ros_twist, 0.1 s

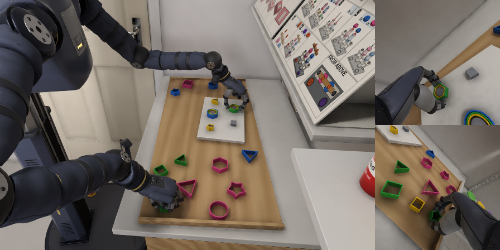R 326 -312 29, 0 0 -100, 100 3 0, 25, tips 15 27 125, 24 67 125, 6 67 126, -10 40 66, -21 39 59. L 651 122 46, 1 0 -100, -96 27 -1, 39, tips 15 -19 124, 24 -72 125, 7 -72 125, -10 -42 56, -22 -42 51. Base. Camera 336 -756 660, 10 78 -62, 99 -13 0

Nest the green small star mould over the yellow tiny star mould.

right_twist: {linear: {x: 0.000, y: 0.000, z: 0.000}, angular: {x: 0.00, y: 0.00, z: 0.00}}
right_gripper: {position: 0.009}
right_thumb: {thumb_x: 0.000, thumb_y: -0.043, thumb_z: -0.009}
right_index: {index_x: 0.001, index_y: -0.010, index_z: 0.001}
right_middle: {middle_x: 0.000, middle_y: 0.028, middle_z: 0.002}
right_ring: {ring_x: 0.000, ring_y: 0.000, ring_z: 0.000}
right_little: {little_x: 0.000, little_y: 0.000, little_z: 0.000}
left_twist: {linear: {x: -0.009, y: 0.020, z: 0.094}, angular: {x: 0.00, y: 0.00, z: 0.00}}
left_gripper: {position: 0.051}
left_thumb: {thumb_x: 0.000, thumb_y: 0.043, thumb_z: 0.000}
left_index: {index_x: 0.000, index_y: -0.062, index_z: 0.000}
left_middle: {middle_x: 0.000, middle_y: -0.052, middle_z: -0.001}
left_ring: {ring_x: 0.002, ring_y: 0.012, ring_z: 0.022}
left_little: {little_x: 0.000, little_y: 0.000, little_z: 0.000}
cmd_vel: {linear: {x: 0.000, y: 0.000}, angular: {z: 0.00}}
